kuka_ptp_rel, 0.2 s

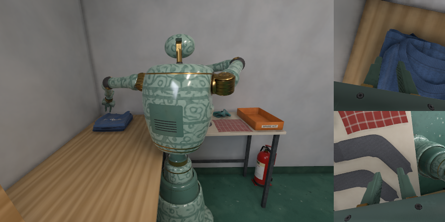R joints 113 14 -105 90 142 -105 -8, 459 -51 1058, -8 -11 -99, -92 -38 12, 30. L joints 62 91 -89 55 -99 48 -17, 296 833 907, 16 41 -90, 45 -84 -30, 29. Torso joints 346. Base. Camera -804 -314 1357, 86 40 -31, 41 -91 -4

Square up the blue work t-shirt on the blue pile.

R: PTP_REL {A1 -0.04, A2 -0.08, A3 -0.01, A4 -0.15, A5 0.02, A6 -0.04, A7 -0.05}
L: PTP_REL {A1 -1.27, A2 -2.50, A3 -0.93, A4 -3.90, A5 3.10, A6 -2.23, A7 -1.36}
